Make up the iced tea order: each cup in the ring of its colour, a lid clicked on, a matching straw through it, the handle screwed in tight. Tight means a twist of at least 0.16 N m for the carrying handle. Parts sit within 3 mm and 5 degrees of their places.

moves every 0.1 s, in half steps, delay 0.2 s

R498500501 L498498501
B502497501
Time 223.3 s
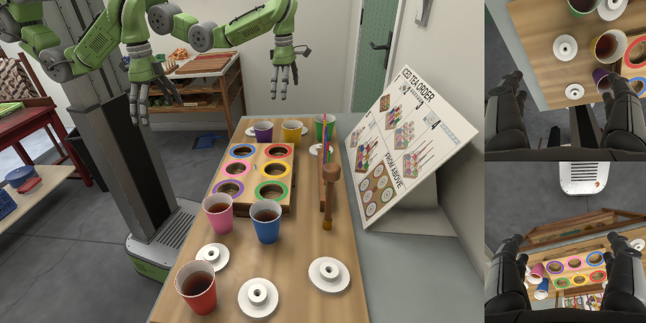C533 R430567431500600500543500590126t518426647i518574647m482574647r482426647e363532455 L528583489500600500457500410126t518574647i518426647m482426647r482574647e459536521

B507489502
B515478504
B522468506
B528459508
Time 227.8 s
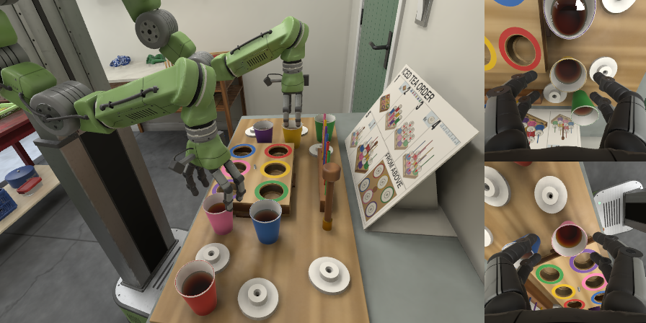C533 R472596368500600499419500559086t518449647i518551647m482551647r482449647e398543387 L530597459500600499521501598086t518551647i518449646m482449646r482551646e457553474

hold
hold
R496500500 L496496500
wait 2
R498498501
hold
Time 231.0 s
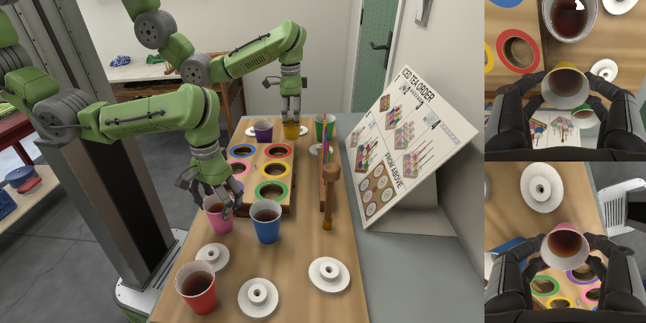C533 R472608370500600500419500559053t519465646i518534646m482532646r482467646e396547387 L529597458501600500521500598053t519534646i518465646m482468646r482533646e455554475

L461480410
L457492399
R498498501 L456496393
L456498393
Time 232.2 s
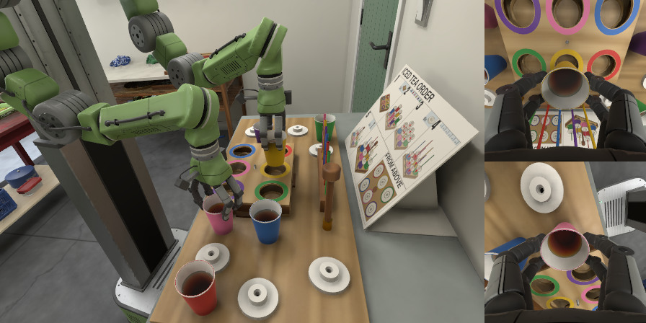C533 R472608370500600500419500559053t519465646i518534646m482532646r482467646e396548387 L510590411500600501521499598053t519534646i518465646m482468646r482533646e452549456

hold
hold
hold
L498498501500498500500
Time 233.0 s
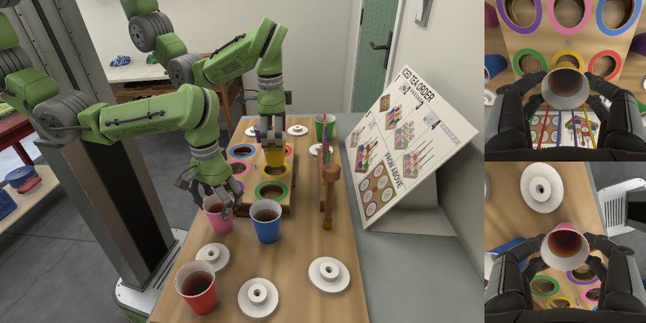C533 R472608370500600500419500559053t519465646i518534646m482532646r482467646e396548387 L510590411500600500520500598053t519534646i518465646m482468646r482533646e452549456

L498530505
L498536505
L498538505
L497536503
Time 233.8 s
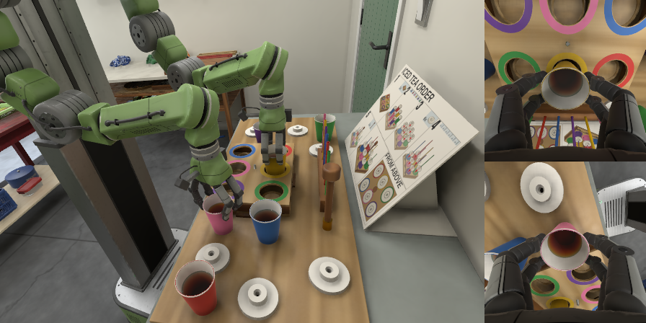C533 R472608370500600500419500559053t519465646i518534646m482532646r482467646e396548387 L510603411500600500520500598053t519534646i518465646m482468646r482533646e450553458

L496506502
L496506502
hold
hold
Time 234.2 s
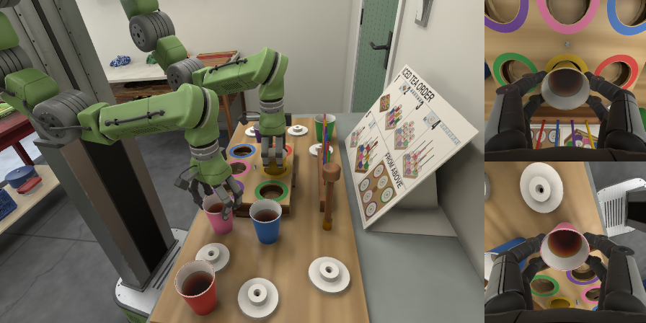C533 R471608370500600500419500559053t519465646i518534646m482532646r482467646e396548387 L510605412500600501520499598053t519534646i518466646m482468646r482533646e450553458

R498492501 L497502499t500493499i500511498m500511498r500488498
R498484501 L497502499499502498500t500497500i500504500m500504500r500496500
R498476501 Lt500501500i500499500m500499500r500501500
R499470503 L498502501t500501500r500501500
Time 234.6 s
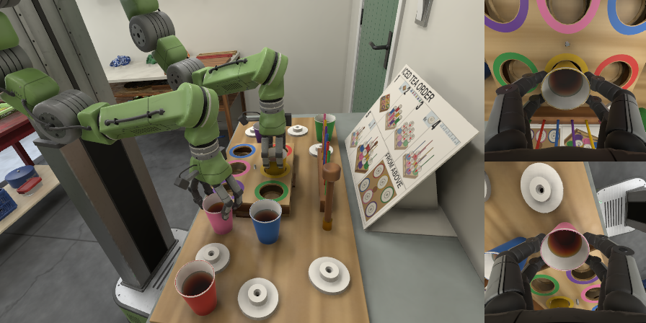C533 R472607370500600500419500559053t519465646i518534646m482532646r482467646e396548387 L510605412500600500520499598053t519535646i518466646m482468646r482534646e449553458

R500458504 Lt500501500i500498500m500498500r500501500
R501452508 Lt500502500i500497500m500497500r500501500
R501450517 Lt500505500i500494500m500492500r500506500
R503452525 Lt499512500i500489500m500487500r500513500
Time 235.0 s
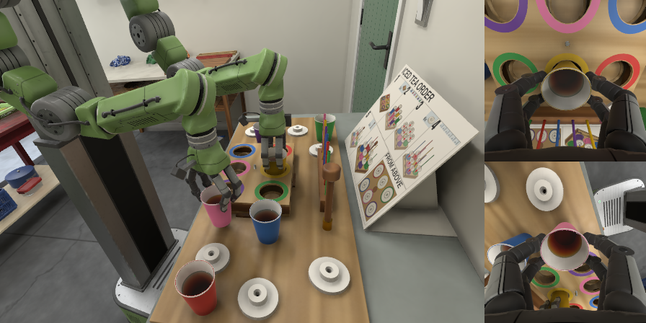C533 R472600370500600500419500559053t519465646i518534646m482532646r482467646e396546387 L510606411501600500521500598057t519537647i518464646m482466646r482536646e449554458

R505460535 L498494501t499514500i500487500m500485500r500515500
R506470548 L498488501t500509500r500510500
R510482561 L498474501t500503500i500495500
R512490571 L500462504r500501500
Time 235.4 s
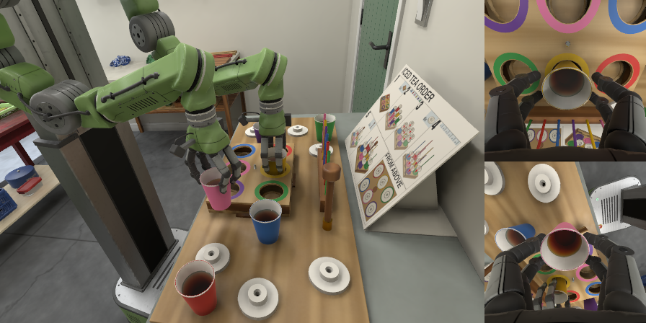C533 R473591376500600500419500559053t519465646i518534646m482532646r482467646e397543388 L510605411501600500521500598082t518551647i518452646m482452647r482549647e449554458

R514496584e515494513 L512456517500506500500t500499500
R514498595e510492508 L529460535501514502500e521490504
R517498600 L554470561501530502500
R517498600 L575482583500544500500
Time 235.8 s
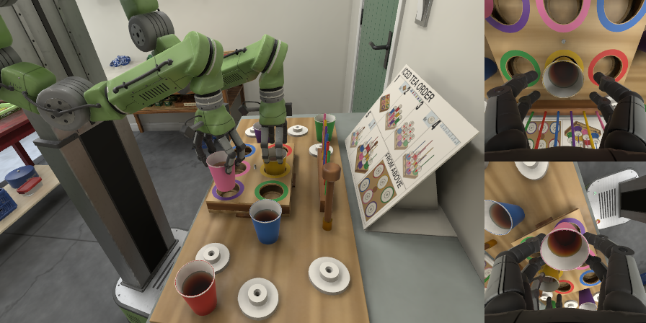C533 R476589392500600500419500559053t519465646i518534646m482532646r482467646e399542390 L512597413501600500524500597086t518551647i518449646m482449646r482551647e450552458

R515496587 L587488595500556500500
R512500569 L588496598500564500500
R506498548 L588498598502570499500
R502496530 L587498599501570497500
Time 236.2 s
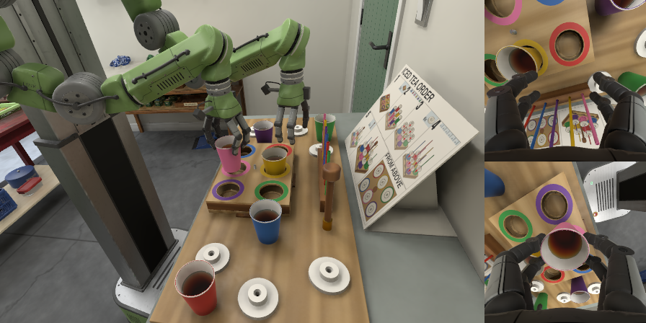C533 R479590411500600499419500559053t519465646i518534646m482532646r482467646e404541395 L528594431500600500556501583085t518551647i518449646m482449646r482551647e458550462

R499498513 L587498599501568497500
L585500596501562497500
L575502583501548497500
L560506569501534497500
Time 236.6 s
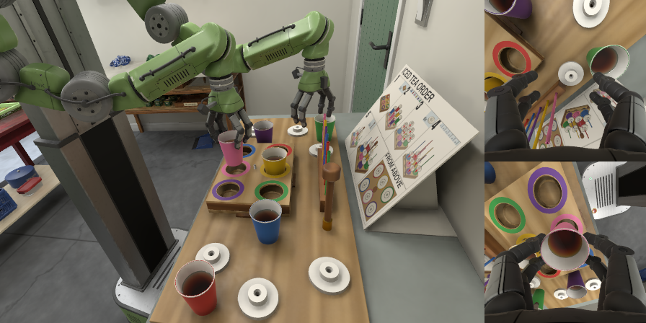C533 R480590417500600500419500559053t519465646i518534646m482532646r482467646e407541397 L547595452499600499589501546085t518551647i518449646m482449646r482551647e471545469

L538508544503522497500
L520508524503512497500
L506506508
hold
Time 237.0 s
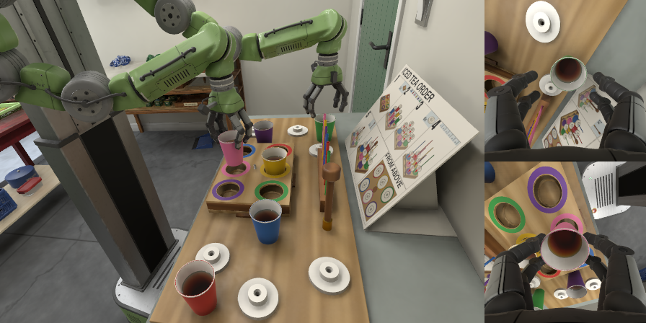C533 R480590417500600500419500559053t519465646i518534646m482532646r482467646e407541397 L558596465499600500597501525085t518551647i518449646m482449646r482551647e481537474

L497498497
hold
hold
hold
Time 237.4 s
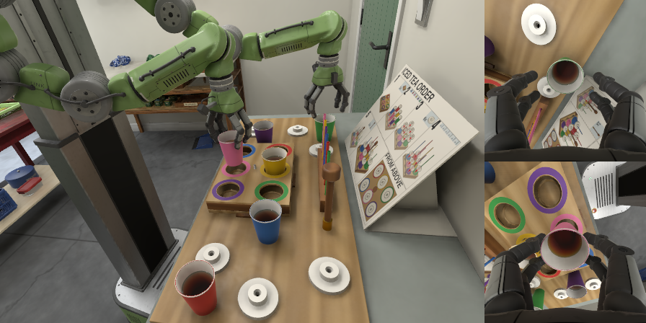C533 R480590417500600500419500559053t519465646i518534646m482532646r482467646e407541397 L559597465500600500597500524085t518551647i518449646m482449646r482551647e482536475

hold
hold
hold
R497496497 L497496497
hold
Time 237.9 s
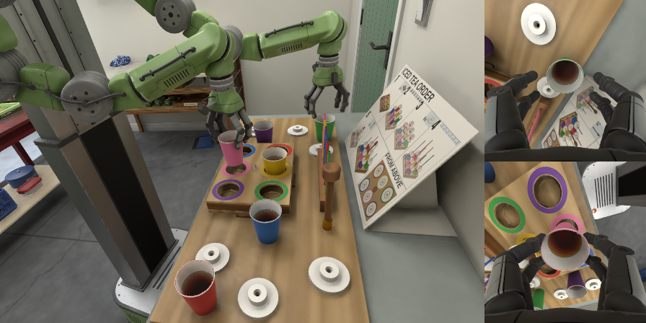C533 R480590417500600500419500559053t519465646i518534646m482532646r482467646e407541397 L559597465500600500597500524085t518551647i518449646m482449646r482551647e482536475

hold
L495498498
hold
R497500499 L496500500t500497500i500503500m500503500r500497500
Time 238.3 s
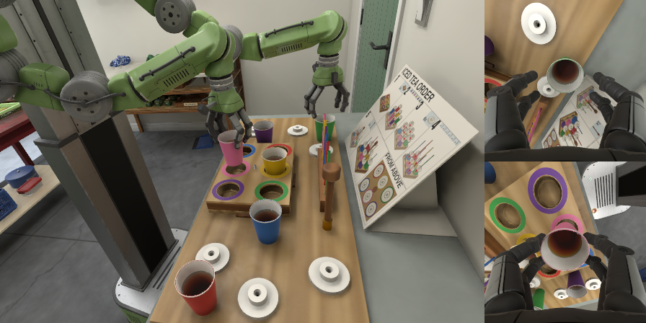C533 R480589417500600500419500559053t519465646i518534646m482532646r482467646e406541397 L559597465500600500597500524085t518551647i518449646m482449646r482551647e482536474

R496508500 L498510501t500495500i500505500m500505500r500495500
R496518502 L498524501i500505500m500505500
R496530502 L496536502t500497500i500505500m500505500r500495500
R496536502 L496538502i500505500m500505500r500495500
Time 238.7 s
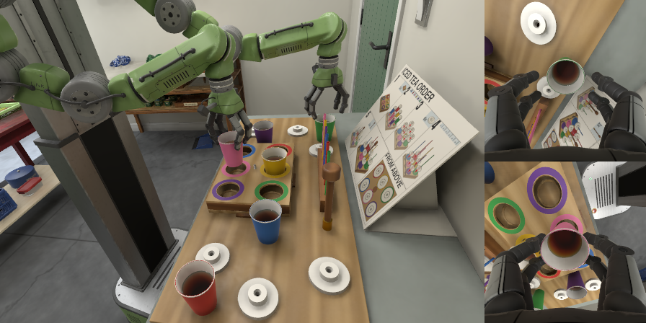C533 R480591417500600500419500559053t519465646i518534646m482532646r482467646e406542397 L559599465500600500597500524079t518547647i518453646m482452646r482548647e482537474

R498538501 L496532500t500499500i500505500m500505500r500495500
R498538501 L497522499499500498500t500498500i500505500m500505500r500495500
R497534499 L496514500t500496500i500505500m500505500r500495500
R497526499 L497504499t500495500i500505500m500505500r500495500
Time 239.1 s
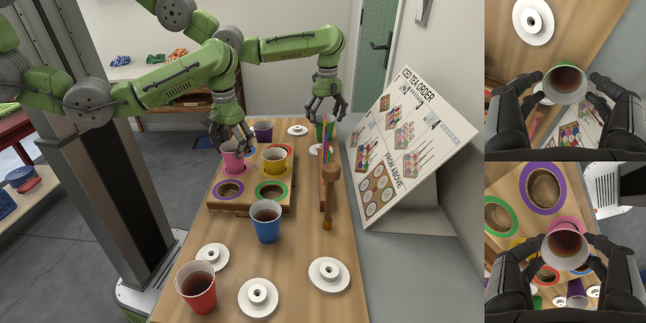C533 R480599418500600500419500559053t519465646i518534646m482532646r482467646e406545397 L559607465500600500597500524071t518545647i518458646m482458646r482542647e482536475

R497518499i501484497m501485496r501515497 Lt500495500i500505500m500505500r500495500
R497512497i501484497m501485496r501515497 Lt500495500i500505500m500505500r500495500
R497506497i501484497m501485496r501515497 Lt500495500i500505500m500505500r500495500
R497506497i501484497m501485497r501515497 Lt500495500i500499500m500505500r500495500
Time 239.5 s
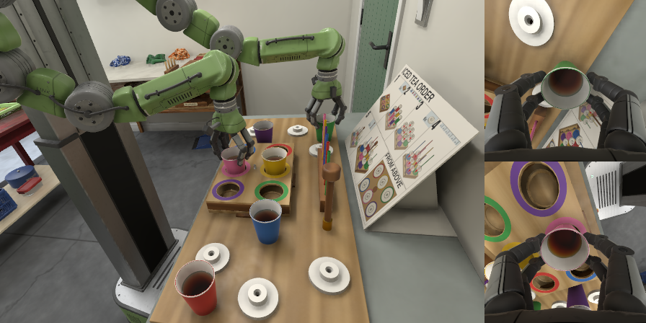C533 R480604418500600500419500559053t519465646i518534646m482532646r482467646e406547397 L559608466500600500597500524060t518540647i518463646m482464646r482537647e482537475

Ri501484497m501485497r501515497 Lt500499500i500499500m500505500r500500499
Ri501484497m501485497r501515497 Lt500498499i500504499m500503499r500496499
Ri501484497m501485497r501515497 Lt500494499i500512498m500509498r500491498
Ri501484497m501485497r501515497 Lt500489498i500516497m500515497r500484497
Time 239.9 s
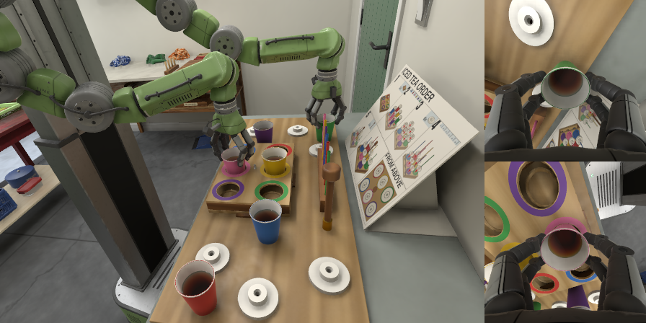C533 R480605418500600500419500559053t519465646i518534646m482532646r482467646e405548397 L559608466500600500597500524058t518537647i518463647m482467647r482535646e482537475

R496502495t499507499i501488498m501489498r501512498 L497494499t500488498i500516497m500515497r500483497
Rt500503500i500496500m500496500r500504500 L497484499t500489498r500484497
Rt500499500i500501500m500501500r500499500 L497468497
R497502497t500499500i500501500m500501500r500499500 L493446494
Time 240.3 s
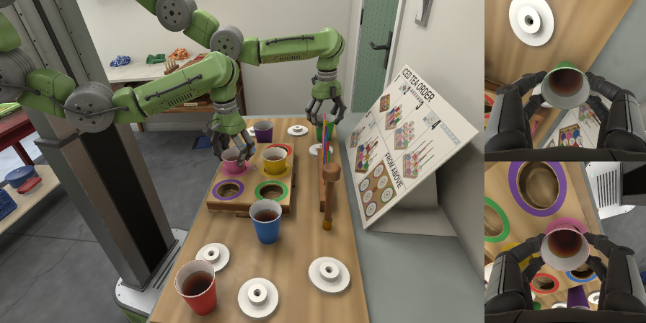C533 R480605418500600500419500559054t518465647i518534646m482532646r482467646e405548397 L559608466500600500597500524054t519535646i518466646m482468646r482533646e482537475

Rt500498500i500501500m500501500r500498500 L486428489
Rt500498500i500502500m500502500r500498500 L476422480
Rt500494500i500505500m500507500r500494500 L465424472
Rt500490500i500511500m500515500r500488500 L456432461
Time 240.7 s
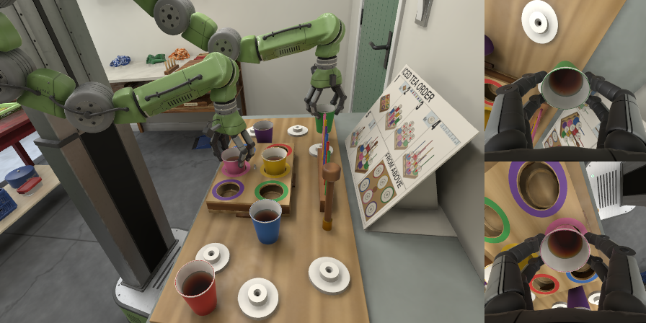C533 R480605418500600500419500559058t519463647i518537646m482534646r482464646e405548397 L557596464501600500597499524054t519535646i518466646m482468646r482533646e480538474

Rt500488500i500513500m500520500r500486500 L447440451
R497494499m500513500 L438450440
R497488499m500504500 L431458430
R497474499 L427466421
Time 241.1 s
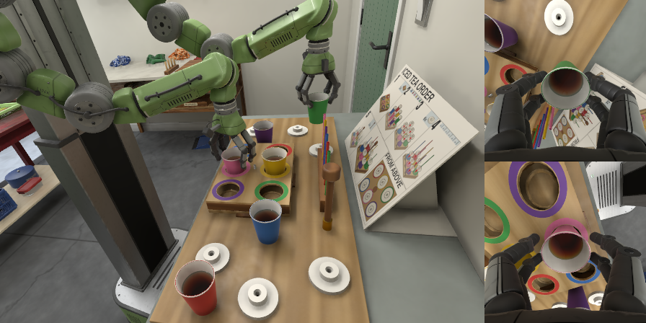C533 R480605417500600500419500559081t519451647i518548647m482551647r482452647e405548397 L548583456502600500597498524054t519535646i518466646m482468646r482533646e475541471

R497462497m500498500 L426472415
R495456480e504494500 L427478410e460478470
R492460458 L429484407
R488472424 L432490403499500503500
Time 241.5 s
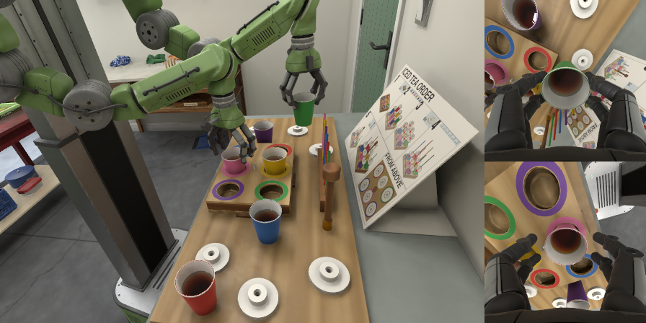C533 R480599417500600500419500559086t519449647i518551647m482552647r482449646e405546397 L534577439502600500597498524054t519535646i518466646m482468646r482533646e466542465

R482486392 L434496403
R481490375 L438496401
R479494371 L442500401
R478496369 L446506399
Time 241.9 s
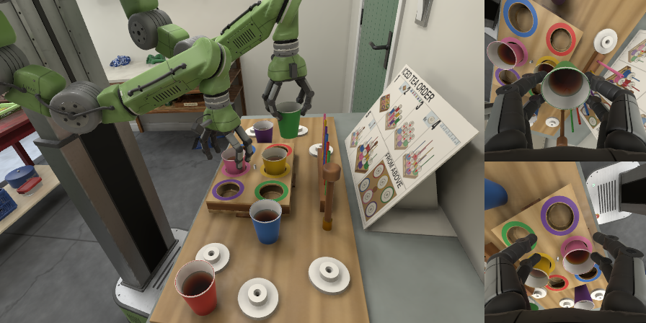C533 R477594399500600501419500559086t519449647i518551646m482552646r482449646e402546393 L520575419501600500597499524054t519535646i518466646m482468646r482533646e459539458

R478498369 L449514402
R481500370 L458524412
R481500370 L466534425
R480498369 L478544446
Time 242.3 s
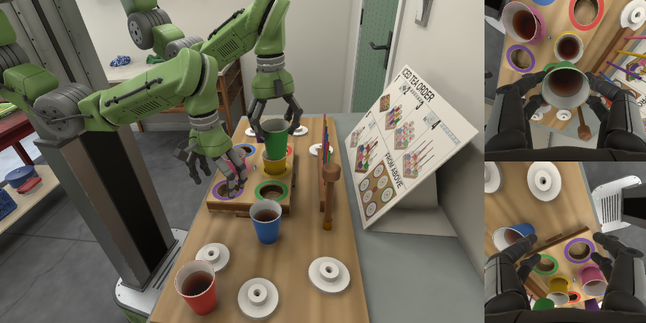C533 R473594372500600501419500559086t519449647i518551646m482552646r482449646e398545388 L509577398500600501597500524054t519535646i518466646m482468646r482533646e455537449

R480498369 L484550465
R481500370 L491540484
R481502375 L496526495
R482504392 L499512503
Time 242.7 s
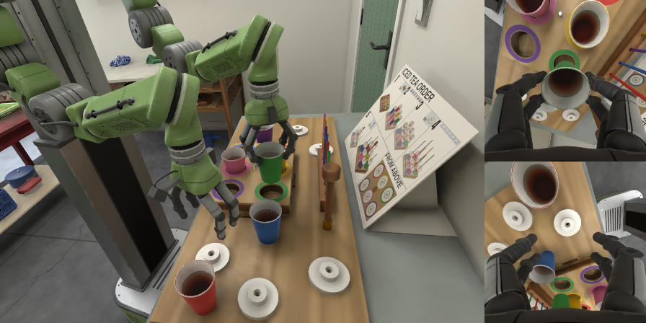C533 R469594344500600501419499559086t519449647i518551646m482552646r482449646e401543381 L505587387500600501597500524054t519535646i518466646m482468646r482533646e454539443

R485506413
R490510443
R495510469
hold
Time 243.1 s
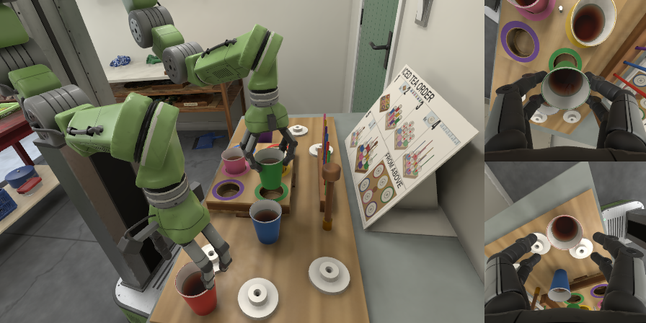C533 R466596322500600501419499559086t519449647i518551646m482552646r482449646e406541371 L505590386500600500597500524054t519535646i518466646m482468646r482533646e454540443

hold
R499498503
hold
hold
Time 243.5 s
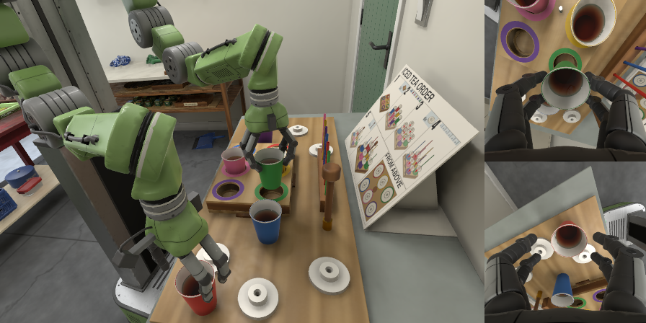C533 R466597320500600500419500559086t519449647i518551646m482552646r482449646e407541370 L505590386500600500597500524054t519535646i518466646m482468646r482533646e454540443

hold
hold
hold
hold
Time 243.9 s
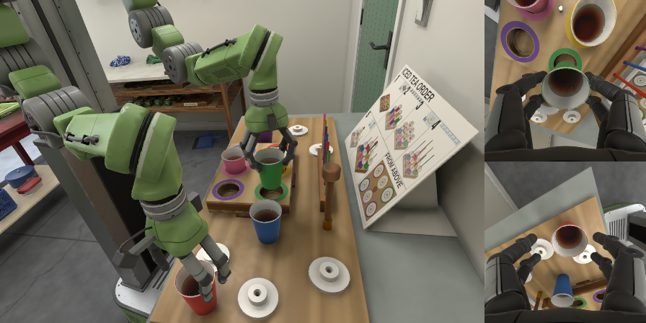C533 R466597319500600500419500559086t519449647i518551646m482552646r482449646e407541370 L505590386500600500597500524054t519535646i518466646m482468646r482533646e454540443

R501498506 L501498506
hold
R499498507
L497498503
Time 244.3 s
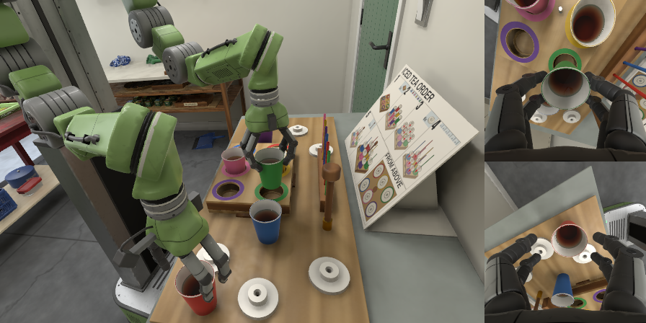C533 R466597320500600500419500559086t519449647i518551646m482552646r482449646e407541370 L505590387500600500597500524054t519535646i518466646m482468646r482533646e454540443

R499496503
R498498501t500501500i500499500m500499500r500501500
R497508503t500505500i500495500m500495500r500505500 L499504503
R495522509 L499514503
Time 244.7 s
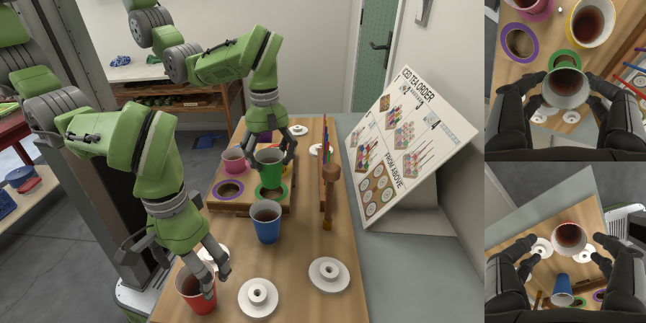C533 R466597320500600500419500559086t519449647i518551646m482552646r482449646e407541370 L505590387500600500597500524054t519535646i518466646m482468646r482533646e453540444

R495532513i500495500m500495500r500505500 L499526503
R495538513t500502500i500495500m500495500r500505500 L497534503
R495534509i500495500m500495500r500505500 L497538503
R498526505t500502500i500495500m500495500r500505500 L497538503
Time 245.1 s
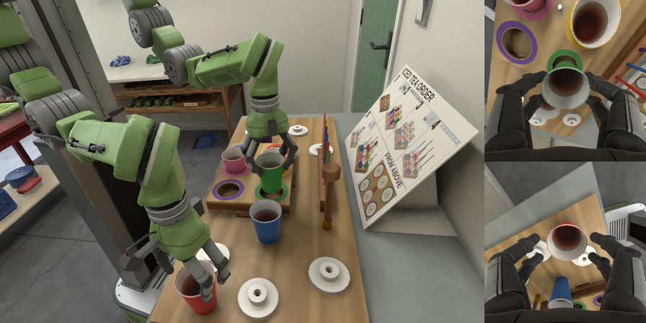C533 R465602322500600500419500559076t519454647i518546646m482546646r482454646e406543371 L505594387500600500597500524054t519535646i518466646m482468646r482533646e453541444

R499514503t500503500i500495500m500495500r500505500 L499534503
R499508503t500504500i500495500m500495500r500505500 L498526501
Rt500505500i500495500m500495500r500505500 L499520503
Rt500505500i500495500m500495500r500505500 L499514503
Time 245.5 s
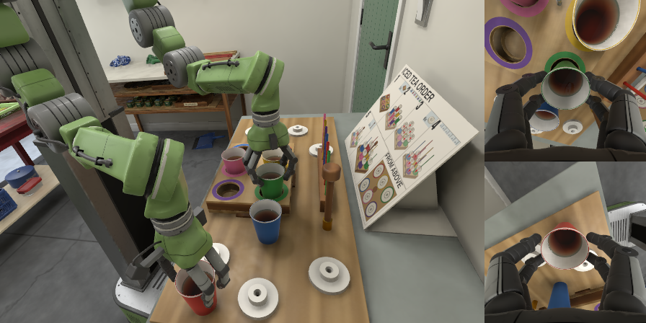C533 R465608322500600500419500559067t519456647i518540646m482540646r482460646e406545371 L505602387500600500597500524054t519535646i518466646m482468646r482533646e453543444

Rt500505500i500495500m500495500r500505500 L497508503
Rt500505500i500501500m500495500r500505500
Rt500505500i500501500m500495500r500499500 L499500503
Rt500499500m500499500r500499500
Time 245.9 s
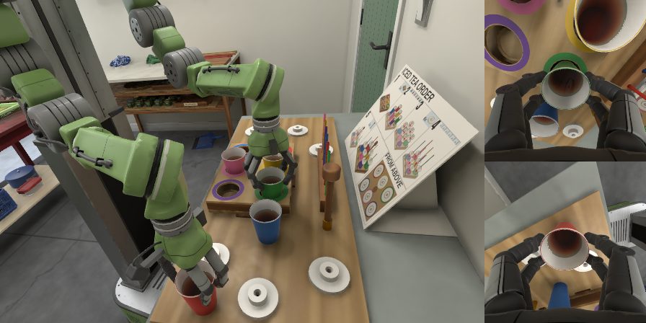C533 R465608322500600500419500559058t519462647i518536647m482535646r482465647e405545372 L505605387500600500597500524053t519535646i518466646m482468646r482533646e453543444

Rt500503499i500492499m500494499r500506499
Rt500508499i500487498m500488498r500513498
Rt500512498i500483497m500484497r500517497 L499502503t499491499i501514498m501513498r501487498
Lt500496499i500506499m500506499r500494499
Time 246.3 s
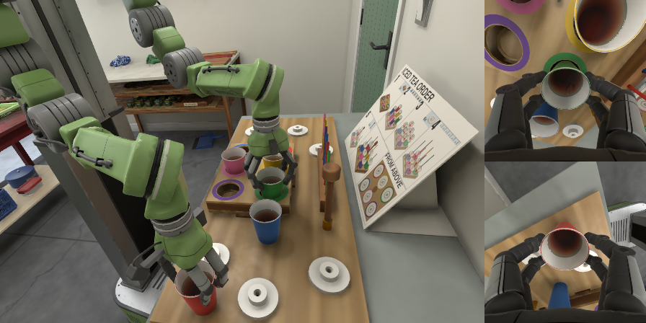C533 R465608322500600500419500559057t519463647i518536646m482533646r482466646e406545371 L505605387500600500597500524053t519535646i518465646m482468646r482533646e453543444

Lt500501500i500500501m500499500r500501500
Li500499500
Lt500502500i500499500m500499500r500502500
Lt500502500i500498500m500498500r500502500
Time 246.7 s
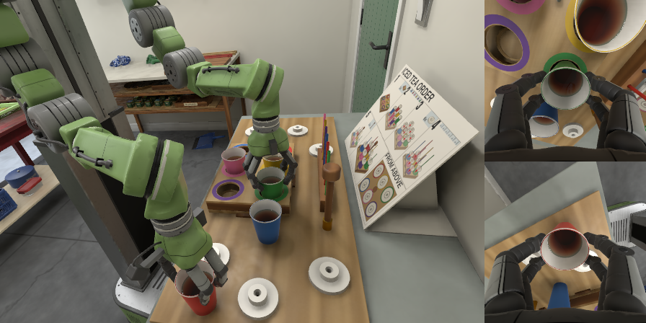C533 R465608322500600500419500559054t519465647i518535646m482532646r482467646e406545371 L505605387500600500597500524056t519536646i518464647m482467646r482534646e453543444

Lt500504500i500497500m500496500r500504500
Lt500509500i500490500m500488500r500510500
Lt500513500i500487500m500484500r500515500
L499494503t500509500
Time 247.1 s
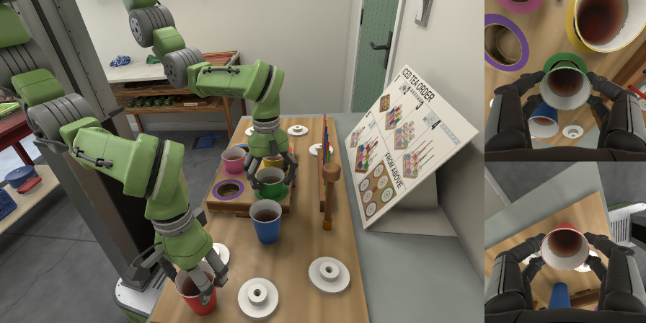C533 R465608322500600500419500559054t519465647i518535646m482532646r482467646e406545371 L505606387500600500597500524062t519540646i518461647m482464646r482537646e453544444

L499490503m500493500r500507500
L498480501
L499468503
L498460514
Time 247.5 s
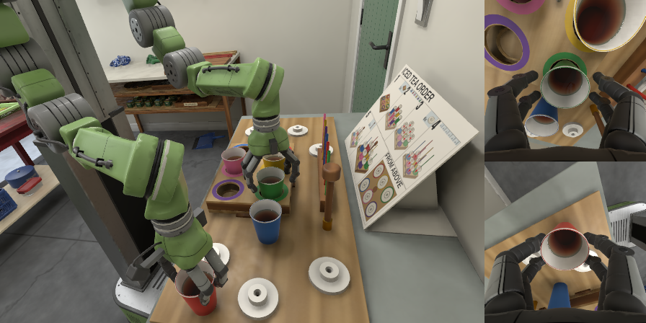C533 R465608322500600500419500559054t519465647i518535646m482532646r482467646e405545371 L505604387500600500597500524085t519550646i518450647m482450646r482550646e453543444

L500458529
L498466558
L500476592
L500488616
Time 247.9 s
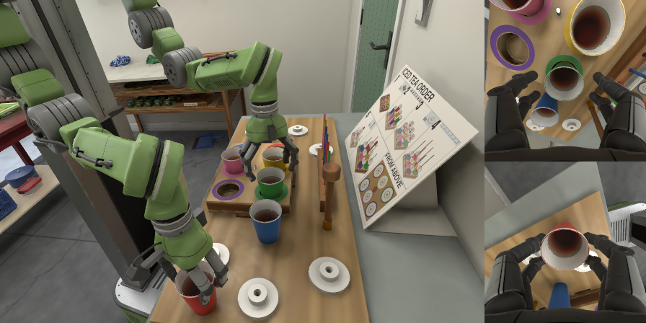C533 R465608322500600500419500559054t519465647i518535646m482532646r482467646e405545371 L505596390501600500597499524085t519550646i518449647m482449646r482551646e452543446

L500494625
L499498628
L500500627
L500500627
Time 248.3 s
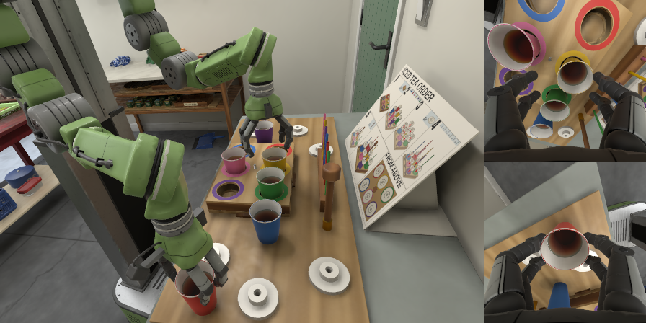C533 R465608322500600500419500559054t519465647i518535646m482532646r482467646e405545371 L505594414501600499597500524085t519550646i518449647m482449646r482551646e446549459

L500500627
L499502628e470518544
Re502502499 L498506626e473518537
L498508613
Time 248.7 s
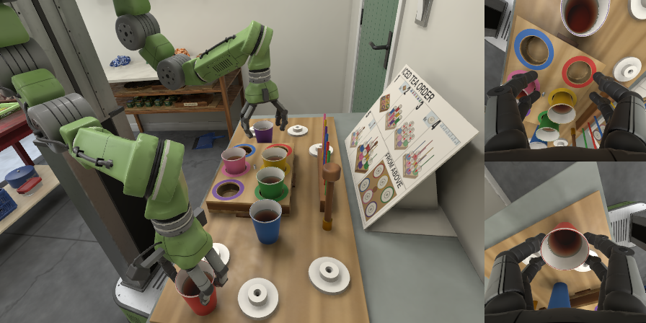C533 R465608322500600500419500559054t519465647i518535646m482532646r482467646e406545371 L505594440501600499597500524085t519550646i518449647m482449646r482551646e438552472

L499508590
L499512562
L499514536
L498508516
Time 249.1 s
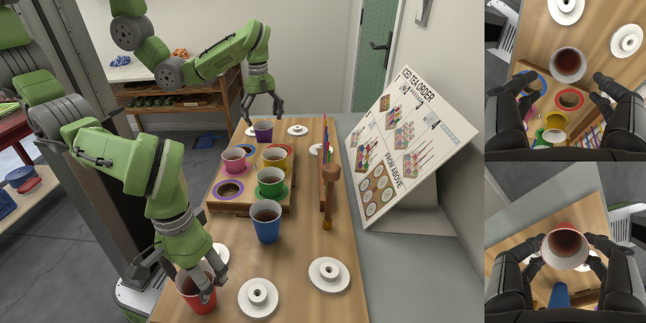C533 R465608322500600500419500559054t519465647i518535646m482532646r482467646e406546371 L505595461500600499597500524085t519550646i518449647m482449646r482551646e433555479

hold
hold
hold
hold
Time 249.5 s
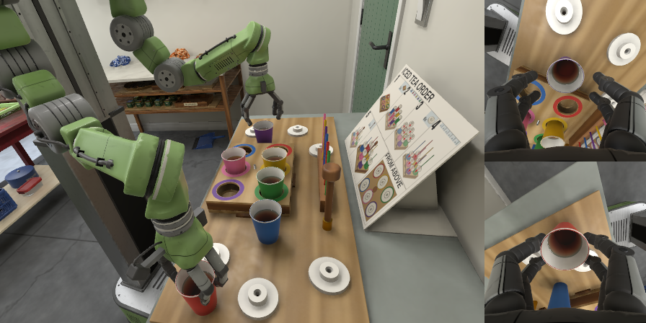C533 R465608322500600500419500559054t519465647i518535646m482532646r482467646e406546371 L505597464500600500597500524085t519550646i518449647m482449646r482551646e432556480

L499498503
hold
hold
L498500501
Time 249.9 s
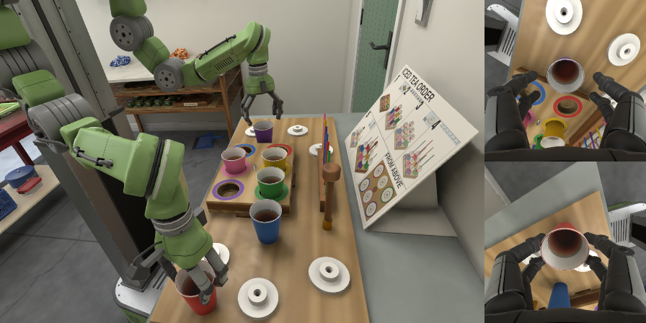C533 R465608322500600500419500559054t519465647i518535646m482532646r482467646e406546371 L505597465500600500597500524085t519550646i518449647m482449646r482551646e432556480

hold
L498504501t500494500i500504500m500504500r500496500
L499516503t500493500i500505500m500505500r500495500
L497528503i500505500m500505500r500495500
L497538503t500498500i500505500m500505500r500495500
L499538503i500505500m500505500r500495500
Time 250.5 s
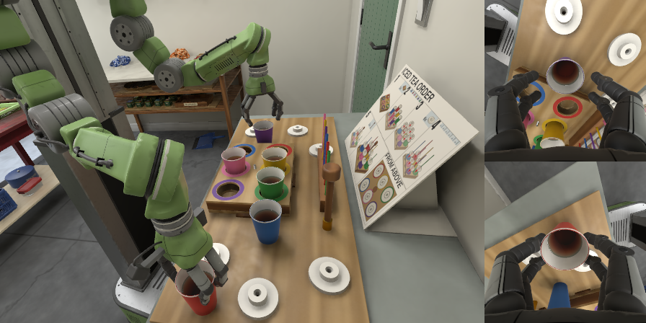C533 R465608322500600500419500559054t519465647i518535646m482532646r482467646e406546371 L505599465500600500597500524078t519546646i518452647m482452646r482548646e432557480

L498532501i500505500m500505500r500495500
L496522502t500495500i500505500m500505500r500495500
L498512501i500505500m500505500r500495500
L498504501t500495500i500505500m500505500r500495500
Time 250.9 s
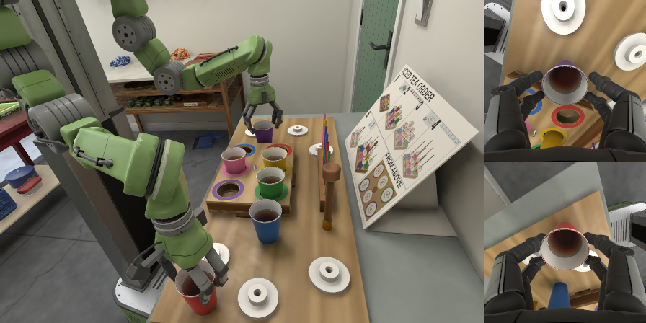C533 R465608322500600500419500559054t519465647i518535646m482532646r482467646e406546371 L505606465500600500597500524070t519544646i518458647m482458646r482542646e431559480

Lt500495500i500505500m500505500r500495500
Lt500495500i500505500m500505500r500495500
Lt500495500i500505500m500505500r500495500
Lt500501500i500500499m500505500r500500501
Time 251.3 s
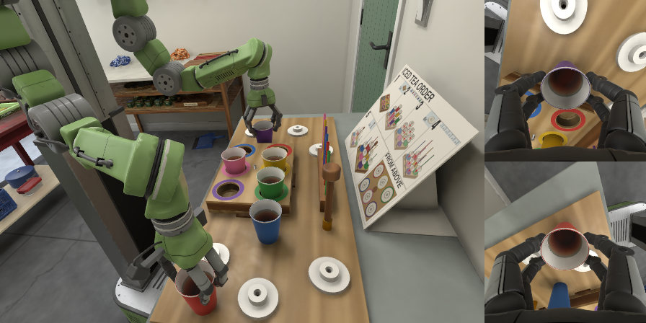C533 R465608322500600500419500559054t519465647i518535646m482532646r482467646e406546371 L505608465500600500597500524058t519538646i518463647m482463646r482537646e430559480

Lt500499500i500502500m500502500r500498500
Lt500494499i500509499m500507499r500491499
Lt500489499i500515498m500512498r500485497
Lt500488498i500516497m500515497r500483496
